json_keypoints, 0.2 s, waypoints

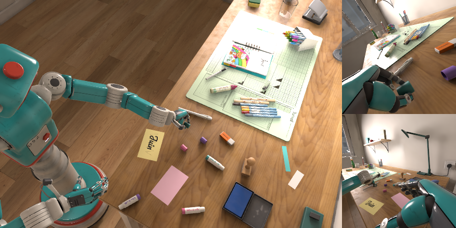R 381 -46 203, -23 84 -49, 92 35 16, 63, tips 10 -8 81, 14 69 82, 3 70 83, -8 70 80, -19 69 68. L 498 342 42, 43 8 -90, -8 -99 -12, 9, tips 10 -16 82, 10 -41 83, 4 -29 47, -7 -27 41, -14 -25 37. Camera 680 -190 948, -24 50 -83, 88 47 3
{"right": {"points": [408.9, -146.8, 262.4, 342.3, -60.9, 196.6, 419.1, -31.4, 210.2], "thumb": [9.8, -7.6, 81.3], "index": [13.9, 69.4, 82.1], "middle": [2.6, 69.8, 82.7], "ring": [-8.3, 70.1, 80.3], "little": [-18.6, 68.6, 67.6]}, "left": {"points": [446.6, 332.8, 150.2, 497.0, 327.6, 40.5, 499.4, 356.1, 44.0], "thumb": [9.7, -16.1, 82.3], "index": [10.0, -41.1, 83.5], "middle": [3.7, -28.7, 46.9], "ring": [-6.7, -26.7, 41.1], "little": [-14.2, -25.5, 37.5]}}

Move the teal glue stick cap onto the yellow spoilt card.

{"right": {"points": [408.8, -146.9, 262.4, 342.4, -60.9, 196.5, 419.2, -31.5, 210.3]}, "left": {"points": [432.5, 329.7, 163.4, 483.0, 324.9, 54.1, 486.2, 344.5, 56.6], "thumb": [10.5, -24.1, 80.7], "index": [11.0, -34.0, 81.6], "middle": [3.7, -28.4, 47.5], "ring": [-6.8, -26.3, 41.4], "little": [-14.0, -25.5, 37.4]}}
